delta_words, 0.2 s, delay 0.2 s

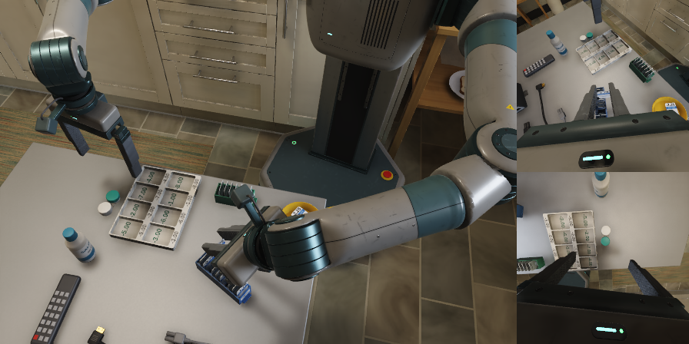R -323 682 524, 0 100 0, -90 0 43, 128. L -81 682 331, -49 77 41, 64 1 77, 29. Camera 797, -1 81 58, 100 1 0

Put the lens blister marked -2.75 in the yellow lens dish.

R right 0 tipaway 0 L right 54 down 2 away 41 tipnear 13 cw 1 tipright 15 close 5
